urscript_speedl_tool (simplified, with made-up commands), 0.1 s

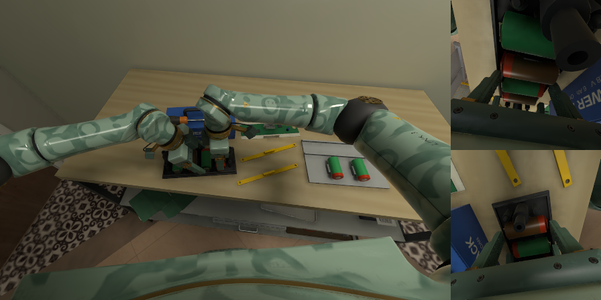R -19 475 288, 0 100 0, 8 0 -100, 79. L -79 491 284, 47 88 6, -7 -3 100, 82. Base. Camera 521, 0 84 54, 100 0 0

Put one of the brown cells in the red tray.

right: speedl(in_tool([0.001, -0.001, -0.007, 0.00, 0.00, 0.00]), a=5)
right: rq_move(92)
left: speedl(in_tool([0.000, 0.000, 0.000, 0.00, 0.00, 0.00]), a=5)
left: rq_move(65)
set_base([0.000, 0.000, 0.00])
